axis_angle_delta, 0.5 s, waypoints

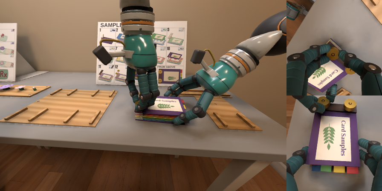R 418 -105 26, 11 67 -73, 99 -9 7, 87, tips 0 -53 146, 12 52 146, -12 50 147. L 409 -5 51, 0 1 -100, 86 51 0, 14, tips 0 16 146, 12 -15 146, -12 -15 146. Base. Head -3 30. Camera 198 -5 189, 87 -4 -50, -5 -100 0

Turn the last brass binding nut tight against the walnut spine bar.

right position: 0.0 0.1 0.0; rotation: 0.18 0.33 0.93 0.1; gripper: 7.2; thumb: 0.0 0.5 0.0; index: 0.0 -0.4 0.0; middle: 0.0 -0.4 0.0
left position: 0.0 -0.2 0.0; rotation: 0.00 0.01 -1.00 61.8; gripper: 0.0; thumb: 0.0 -1.2 -0.5; index: 0.0 0.6 -0.2; middle: 0.0 0.8 -0.3
base: 0.0 0.0 0.0
